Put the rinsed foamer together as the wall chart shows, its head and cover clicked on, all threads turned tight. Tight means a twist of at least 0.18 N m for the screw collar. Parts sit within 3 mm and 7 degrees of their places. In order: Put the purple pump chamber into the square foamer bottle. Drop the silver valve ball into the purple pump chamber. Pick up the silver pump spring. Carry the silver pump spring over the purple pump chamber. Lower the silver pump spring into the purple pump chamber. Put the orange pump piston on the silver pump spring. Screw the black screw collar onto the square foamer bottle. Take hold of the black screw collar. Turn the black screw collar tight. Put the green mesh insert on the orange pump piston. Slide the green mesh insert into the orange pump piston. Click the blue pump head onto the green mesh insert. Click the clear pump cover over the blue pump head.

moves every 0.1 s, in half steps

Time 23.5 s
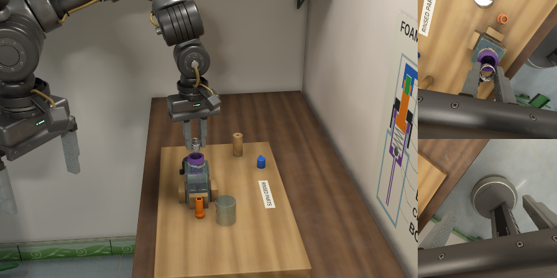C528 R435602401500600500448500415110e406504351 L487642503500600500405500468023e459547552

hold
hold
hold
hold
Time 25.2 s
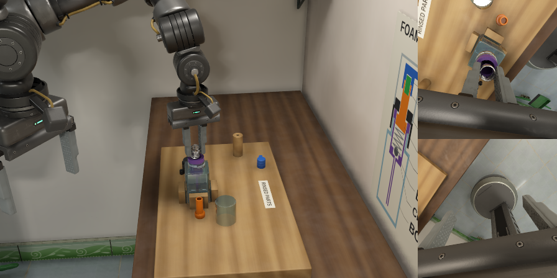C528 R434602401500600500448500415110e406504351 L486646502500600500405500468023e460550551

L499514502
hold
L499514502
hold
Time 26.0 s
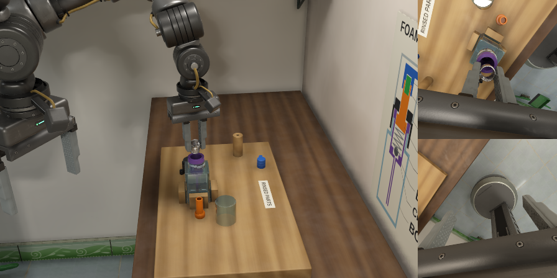C528 R435602401500600500448500415110e406504351 L487643503500600500405500468023e459547552

hold
hold
L500500500
hold
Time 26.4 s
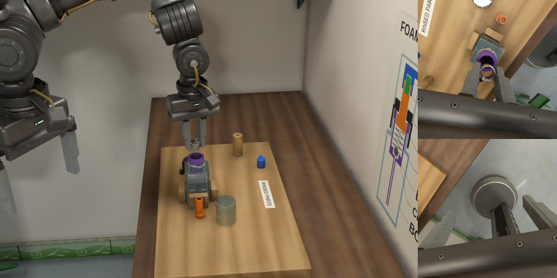C528 R435602401500600500448500415110e406504351 L486641503500600500405500468023e459546552

hold
hold
hold
L502504499491500496500
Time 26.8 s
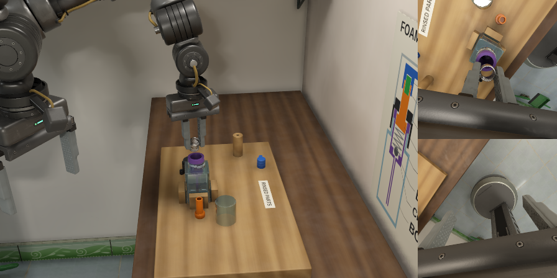C528 R435602401500600500448500415110e406504351 L486641503500600499405500468023e459546552

L502510499479500494500
L502514499470500490500
L502514499465500487500
L502510499465498487500
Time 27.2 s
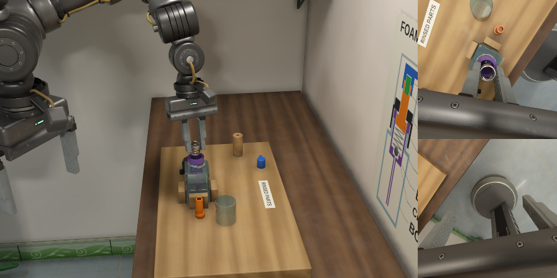C528 R435602401500600500448500415110e406504351 L487644502507598480405500468023e455552564

L501506498470498490500
L501502498483500492500
hold
hold
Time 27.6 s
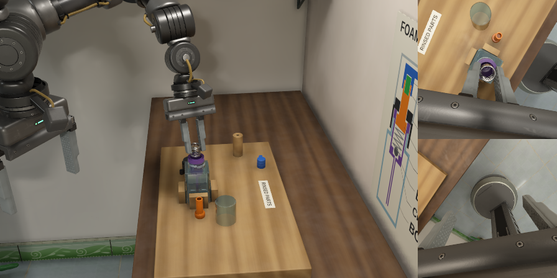C528 R435602402500600500448500415110e406504351 L487645502511595469405501468023e450557573

hold
hold
hold
L500502500
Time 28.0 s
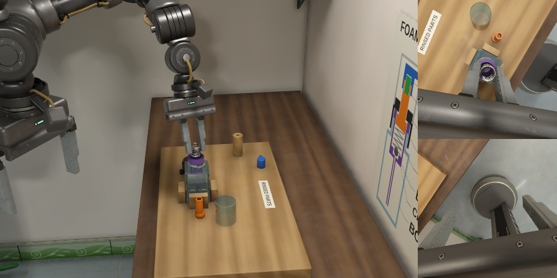C528 R435602401500600500448500415110e406504351 L487645502511595470405501468023e450557573

L502506499
L502508499
L500508500
L498508501
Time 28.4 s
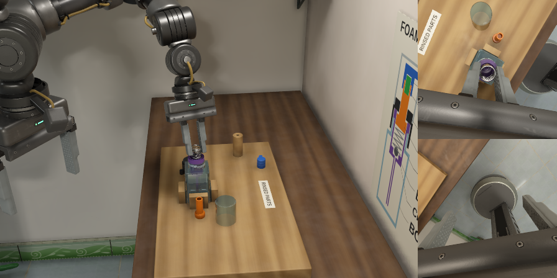C528 R435602401500600500448500415110e406504351 L487646502511595470405501468023e451558573

L500500500
hold
hold
hold
